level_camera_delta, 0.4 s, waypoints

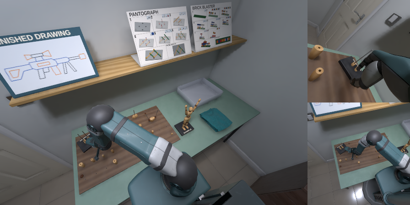R -450 846 357, -24 95 18, -89 -29 35, 18, tips 15 24 124, 15 70 126, 6 44 74. Base. Head -28 47. Camera 947, 0 73 68, 100 0 0

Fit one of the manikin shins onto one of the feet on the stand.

R505507459535464486499t500499500i500500500m500500500 B500500500
